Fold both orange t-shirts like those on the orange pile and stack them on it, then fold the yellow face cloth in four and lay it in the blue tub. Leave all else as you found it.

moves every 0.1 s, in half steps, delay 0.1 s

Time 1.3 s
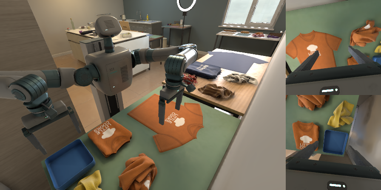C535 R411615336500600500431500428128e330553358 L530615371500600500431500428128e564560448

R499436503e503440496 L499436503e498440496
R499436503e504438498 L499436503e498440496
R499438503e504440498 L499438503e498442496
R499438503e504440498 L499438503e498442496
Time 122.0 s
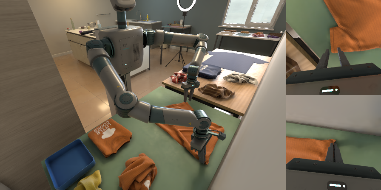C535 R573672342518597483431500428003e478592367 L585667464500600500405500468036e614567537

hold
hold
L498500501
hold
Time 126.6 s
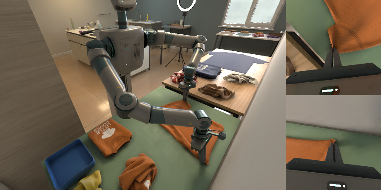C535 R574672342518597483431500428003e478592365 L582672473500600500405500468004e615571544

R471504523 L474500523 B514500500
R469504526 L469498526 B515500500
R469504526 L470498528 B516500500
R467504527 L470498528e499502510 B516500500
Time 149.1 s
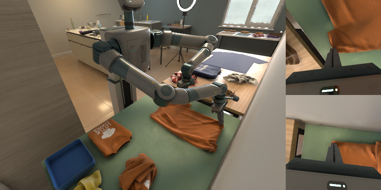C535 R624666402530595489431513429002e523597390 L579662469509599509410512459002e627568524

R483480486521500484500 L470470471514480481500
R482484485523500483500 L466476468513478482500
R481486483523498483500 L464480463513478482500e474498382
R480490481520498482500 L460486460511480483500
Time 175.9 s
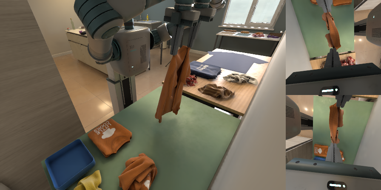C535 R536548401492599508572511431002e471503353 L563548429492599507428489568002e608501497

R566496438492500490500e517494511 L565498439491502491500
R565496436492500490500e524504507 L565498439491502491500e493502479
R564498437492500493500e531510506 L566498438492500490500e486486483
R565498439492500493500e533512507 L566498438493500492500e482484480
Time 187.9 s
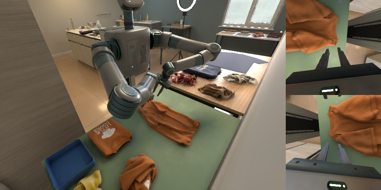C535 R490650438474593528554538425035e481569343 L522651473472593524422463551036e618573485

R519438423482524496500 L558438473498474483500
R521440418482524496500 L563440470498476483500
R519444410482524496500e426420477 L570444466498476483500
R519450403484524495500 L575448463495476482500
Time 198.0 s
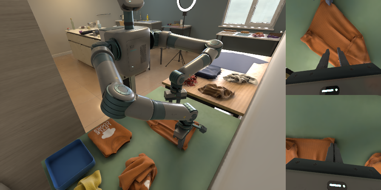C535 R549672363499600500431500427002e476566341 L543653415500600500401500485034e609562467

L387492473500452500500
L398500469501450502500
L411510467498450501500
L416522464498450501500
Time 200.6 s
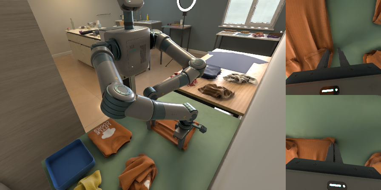C535 R549671363500600500431500427002e476566341 L508671400500600499431500428034e579583442

L501510502
L501506502
L502506504500500500490
L503504505
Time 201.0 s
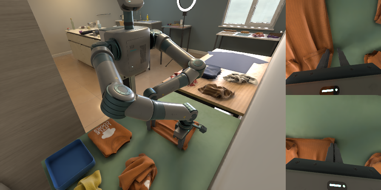C535 R549671363500600500431500427002e476566341 L508672400500600500431500428034e578584442

L505502509500500500484
L508502510
L509502511500500500493
L509504513500500500493
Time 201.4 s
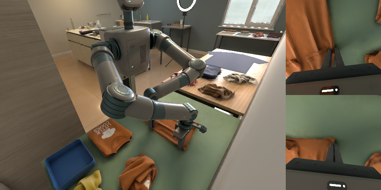C535 R549672363500600500431500427002e476566341 L509672401500600500431500428005e579584442

L509504511500500500495
L508504510
hold
hold
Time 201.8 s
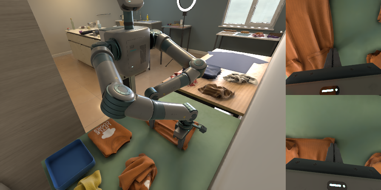C535 R549671363500600500431500427002e476566341 L510672402500600500431500428002e580584443

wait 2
R502492504496500505500 L503496505495500503500
R503486505492502507500 L504488507492500507500
R504478507486502512500 L508480510486500512500
R506474511484500516500 L509472511484500516500
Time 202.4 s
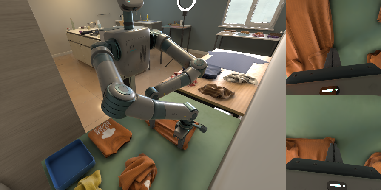C535 R549671363498600499431498428002e477566341 L510672402499600498431498428002e582584444

R509472511480500518500 L509470513481500520500
R510474515478500519500 L509472511479500521500
R513478516478500519500 L509476513479500521500
R513478516479500521500 L510478515479500521500
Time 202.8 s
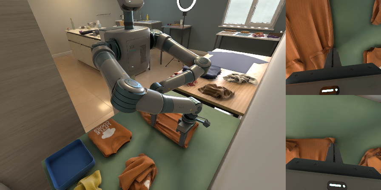C535 R550667365490599489432485429002e486562345 L511668404490599489432485428002e591584452

R514482517479500521500 L511482517479500521500
R515484519479500521500 L512484518479500521500e555516575
R516488521478500519500 L515488519478500519500
R519490522478500519500 L516490521478500519500
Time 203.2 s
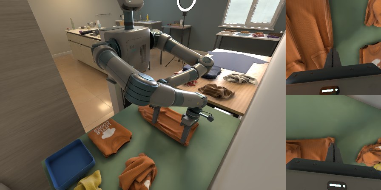C535 R552665367479595478434470431002e497561352 L513665406479595478434470431002e600587462

R520492523478500519500 L517492523478500519500
R521494525479500521500 L517492523479500521500
R522494527479500521500e577512574 L520494523479500521500
R522496527479500521500 L522496524479500521500
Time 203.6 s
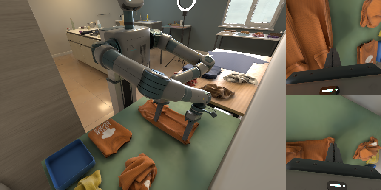C535 R555663370469589468438455436002e509561361 L516664409469589467438455435002e607591476

R523498526478500519500 L523498526478500519500
R524500528478500519500 L523500526478500519500
R525504529478498519500 L524504528478500519500
R526508531478498519500 L525508529479500521500
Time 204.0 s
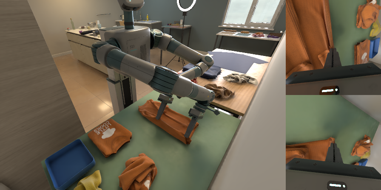C535 R559663375459581458444442441002e520564373 L520663413460581458444442441002e613596492

R526512531480498518500 L525512529481500520500
R526516531481500515500 L523514529482500517500
R523516526484500513500 L520516523486500512500
R519516522489500509500 L515514519490500510500
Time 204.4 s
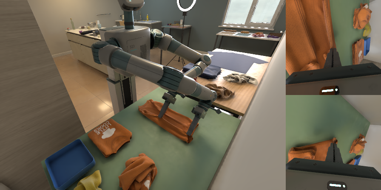C535 R564665379451572450451430448002e529571387 L524665417452572449451430448002e616599509

L509510511
R504506507496498502500
R498500501 L499502503498500501500
L498500501
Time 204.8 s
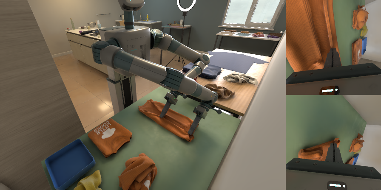C535 R567667382448567447454426452002e533577395 L527667420449567446454426451002e617600515

hold
hold
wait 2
R495498498 L495498498
hold
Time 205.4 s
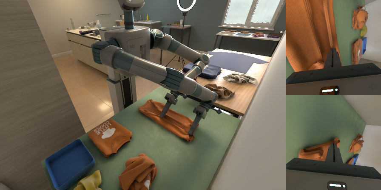C535 R567668382449567446454425452002e533577396 L527667420449567446454425452002e617601516

hold
L496500500
R497496499
hold
hold
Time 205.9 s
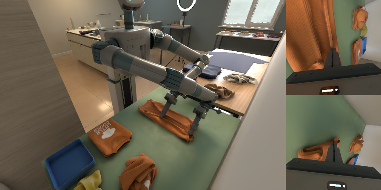C535 R566668382449567446454425452002e533577395 L526667420449567446454426452002e617601516

R500500504 L504498507e508482498
R505504509 L509498513e510480506
L511498512e510480506
Le506488503
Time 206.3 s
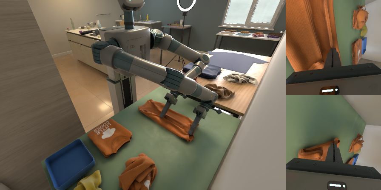C535 R567668382448567446454425452002e533577396 L527667420449567446454426452002e617600516

hold
hold
hold
hold
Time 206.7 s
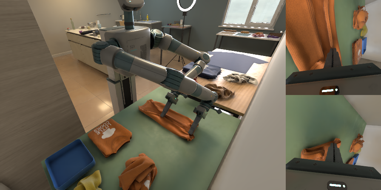C535 R567668383449567446454425452002e533578397 L528667421449567446454425452002e618599517

R496498502500500500511 L496500502500500500511
hold
hold
L497498499
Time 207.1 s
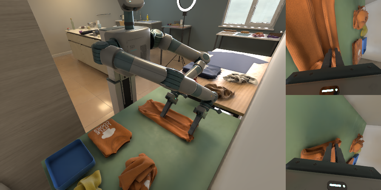C535 R567668383449567446454425452013e533578397 L528667421449567446454425452013e618599517

hold
R497498499
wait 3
R509486511 L506486511
R517472523502500499500 L516472521501502497500
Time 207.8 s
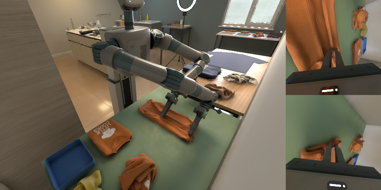C535 R567668383448567446454425452013e533578397 L528667421449567446454425452013e618599517

R522454527506498494500 L528456535505504493500
R515444524513496491500e501442477 L539446545508508486500
R499436514522494486500 L541438553512512477500
R480436509529490482500 L542436555518516470500
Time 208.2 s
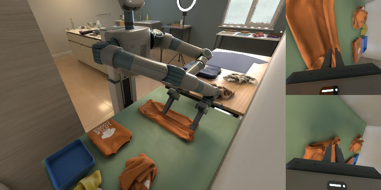C535 R571662387451570448453429448013e534574397 L533661427450570449450429451013e621592520

R463436507534490479500 L539436558521518463500
R452438508536488478500 L537440559523520462500
R444442510538488477500 L535446563523520462500
R437448514538488477500 L534454561523520462500
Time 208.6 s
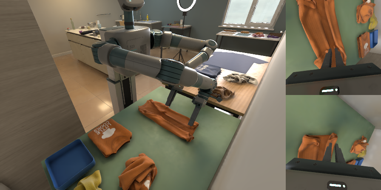C535 R566652388463583458449444434013e526559380 L540651435461583461433445450013e626574518

R434460516536488478500 L533466560523522462500e501408452
R433472519535486481500 L533478555521524463500e497416449
R431482520532482483500 L532488551518528467500
R427490524528478485500 L530494550519534471500
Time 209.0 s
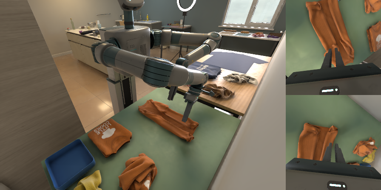C535 R556646391476593473449465421013e511551363 L545646445474593474419465454013e627560512

R422494532525476486500 L529498548518536474500
R416494537523476487500e414500440 L528498546516538475500
R410496543523476487500e414500444 L527500545514538476500
R403496547522476486500e411500446 L526500543514540476500
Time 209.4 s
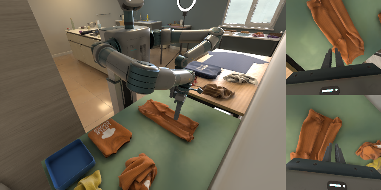C535 R544645395487598484458480411013e497550351 L550646452484598486407480469013e626551507

R396496551522474486500 L523502542514540476500
R394496552522474486500 L521504539515538478500
R404498549521478488500 L517504534513532479500
R420498542518482490500 L514504526511526483500
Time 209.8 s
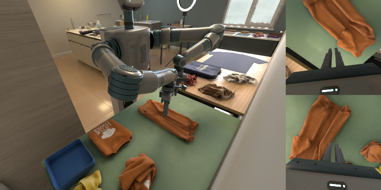C535 R528645403497600494470493405013e484550344 L554646459494600496401494489013e624545502

R447498529
L505500509504510495500
hold
hold
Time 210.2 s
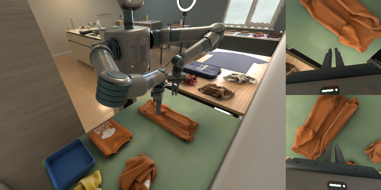C535 R520645407501600500476500403013e475553340 L556647461500600500400500498013e623543498

hold
hold
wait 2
R499500503
L499500503
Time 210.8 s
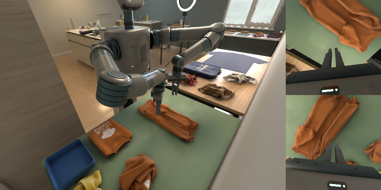C535 R520645407501600500476500403013e475553340 L556647461500600500400500498013e623543497

hold
hold
hold
R491498509500492500526 L494498501499496498512
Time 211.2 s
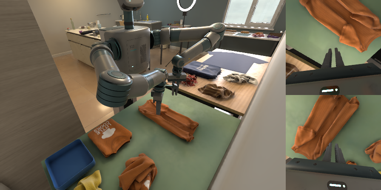C535 R520645407501600500476500403013e475553340 L556647461500600500400500498013e623543498

R486500519500482500500 L488500500499490498500
R476502531500470500500 L483502498500484500500
R472504541500460500500 L478506498500480500500
R470506544500456500500 L478508498500478500500
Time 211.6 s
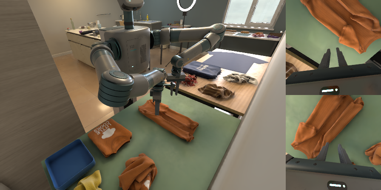C535 R518645410501600500486500401039e476553340 L554647461500600500400500493025e623544496

R468508545500452500500 L477512499500478500500
R469512542500452500500e534506516 L476516497500476500500e496524477
R469516540501452502500 L477518496500476500500e494526476
R473518538501452502500 L479522495500476500500e496530480
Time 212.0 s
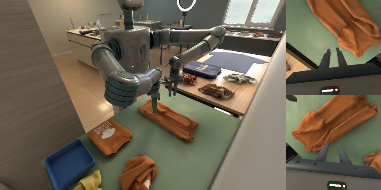C535 R513647417501600500512500401039e481555342 L551649460500600500402500481025e622548492

R475520534501452502500 L480526497500476500500e494536481
R477524533500452500500 L482528496500476500500
R480526529500452500500 L482530496497476499500
R482528526500452500500 L484530495497476499500
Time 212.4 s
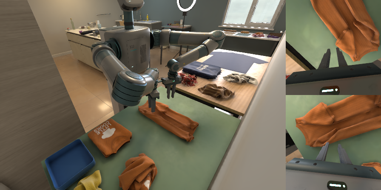C535 R510650422500600501537501407039e486556345 L548654460500600501405500468025e621553489

R484530525500454500500 L484532495497478499500
R485534522500456500500 L486536496500480500500
R487538518500462500500 L486540496500482500500
R490552515500474500500 L488548495500486500500
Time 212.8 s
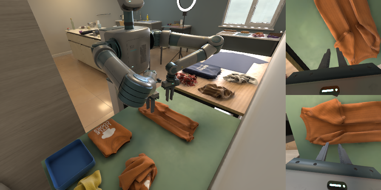C535 R507655426500600500560500420039e491560347 L546659459500600500410500456025e620561487

R492566514 L490554494
R492572511 L491554496
R495564507e500552509 L494548497e493534495
R496544505 L495532498e495520496
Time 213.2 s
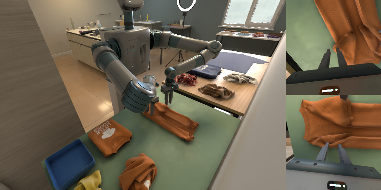C535 R506665428499600500566501425039e493569349 L545667458500600500412500452025e618569485

hold
hold
hold
hold
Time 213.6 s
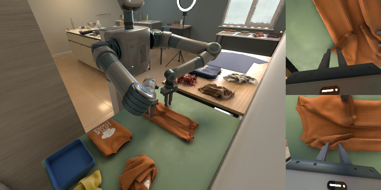C535 R506670428500600500566501425039e493573350 L544671457500600500412500452025e617572485

hold
hold
L499498503
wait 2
R498502501 L501502502
R498506501 L501506502
L498510501
L498510501
L498508501
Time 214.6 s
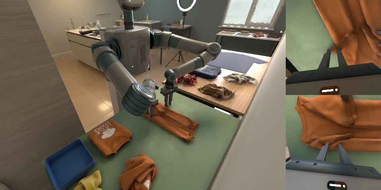C535 R506670428500600500566501425039e493573350 L545671458500600500412500452025e618572485

L498506501
R498502501 L496504500500500500488
L492504498
L488502495500500500493
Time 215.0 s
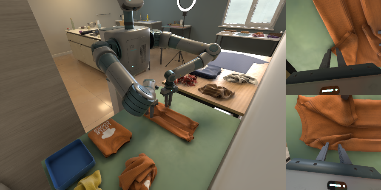C535 R506670428500600500566500425039e493573350 L544672458500600500412500452013e617573485

R498502501 L485502494500500500493
L488502495500500500495
hold
L495502498
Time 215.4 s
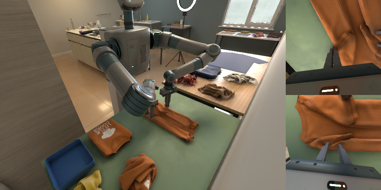C535 R506671428500600500566500425039e493574350 L543672457500600500412500452003e617574483

hold
hold
R498502501
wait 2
R501480497 L496494500502500499500
R503458494500500500490 L495484498504500498500
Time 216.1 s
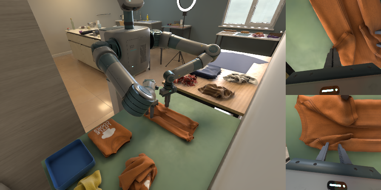C535 R506671428500600500566500425039e493574350 L542672456500600500412500452002e616574483

R511436483500500500490 L489472497504502495500
R520428473500500500490 L487464493506502494500
R533434457500500500490 L482460492508502493500
R548446442 L480460488506500494500
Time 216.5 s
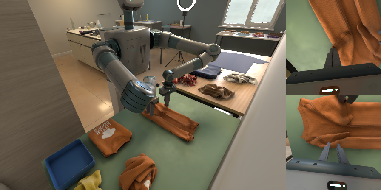C535 R507663426500600500566500425028e492566348 L541669456502600502412502453002e615572479

R561460425 L474462487506500494500
R573470416500500500496e459434479 L473464485506500494500
R577480416e470444487 L472468486506500494500
R580488422 L469470485506500494500
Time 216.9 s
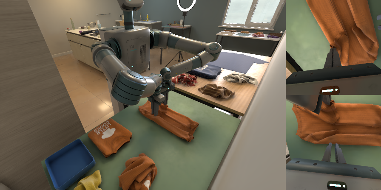C535 R516656415500600500566500425015e485554344 L538663454505600505412507453002e611568472

R580494426 L466474484508500493500
R581498428 L464476484508500493500
R582498430 L461480483508500493500e455486440
R582498430 L458482482508500493500e450484438
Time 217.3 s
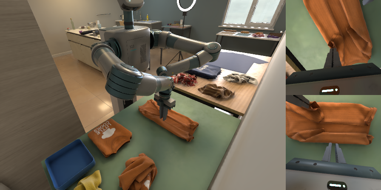C535 R529655403499600501566501425015e483549343 L533659451508599509412512453002e605566463

R585498430 L457488480507500492500e451492440
R588500431 L456492479507500492500e445500441
R591508429 L454500479507500492500e444506444
R594514430 L452502476509500491500
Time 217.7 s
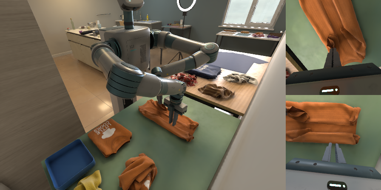C535 R542655391499600501566501425015e484548344 L527657448512598513413517454002e597564453

R591522434 L450506475510500492500
R584530442 L444510474510500492500
R569542455e543540524 L440520469510500490500
R553554471 L436530467510500490500
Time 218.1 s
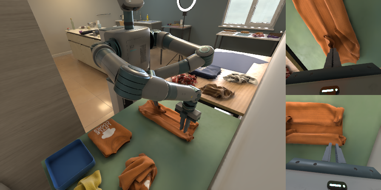C535 R557658380499600501566501425015e489552347 L519658443517597518414524455002e586566443

R534562483 L439538468510500490500
R519562494 L448538472507500492500
R510544497 L465528483
L482516492501502497500
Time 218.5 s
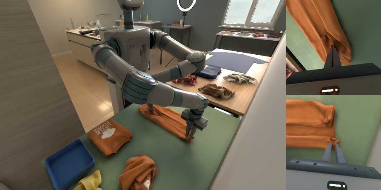C535 R564667376499600501566501425015e495559350 L509663438522594524416531456002e572571435

hold
hold
L499498503500500500500
R499500503
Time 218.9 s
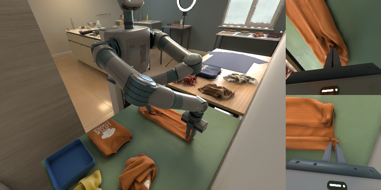C535 R565670376500600500566500425015e495561350 L507665437524594525416532457002e569573433

hold
hold
R500498504
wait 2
L499500503500500500512
hold
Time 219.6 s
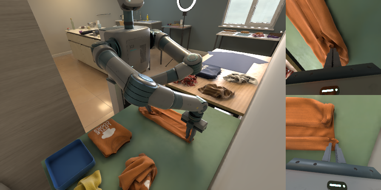C535 R565671376500600500566500425015e495561350 L507665437524594525416532457002e569573433

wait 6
L502498504
hold
hold
hold
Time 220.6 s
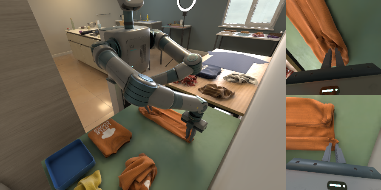C535 R565671376500600500566500425015e495561350 L507665437524594525416533457014e569573433

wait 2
R499476503499500498520 L495484496
R496452505 L491468491500500500522
R490432508 L489452488498504501500
R481428511e485450490 L493446492499508503500e498478496
